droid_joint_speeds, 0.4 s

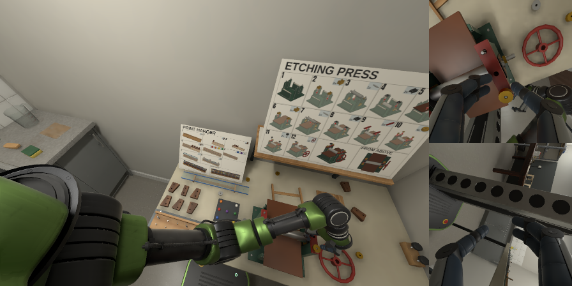R joints 81 -10 74 -1 -99 148, 46 -309 823, -48 82 -31, -41 10 91, 39, tips 0 -29 145, 12 28 146, -12 28 146. L joints -62 31 77 33 -85 126, 309 -341 1056, 0 0 -100, -50 -87 0, 33, tips 0 27 146, 12 -22 146, -12 -25 147. Torso joints 774. Base. Camera 108 15 1775, 62 17 -77, 26 -97 0

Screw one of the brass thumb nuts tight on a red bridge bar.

[-0.01, 0.00, -0.01, 0.00, 0.00, 0.01, 0.69, 0.000, 0.000, 0.000, 0.000, 0.000, 0.000, 0.000, 0.000, 0.000, -0.08, -0.02, 0.03, -0.11, 0.13, 0.23, 0.73, 0.000, 0.000, 0.000, 0.000, -0.009, 0.001, 0.000, 0.000, 0.000, 0.000, 0.000, 0.000, 0.000]
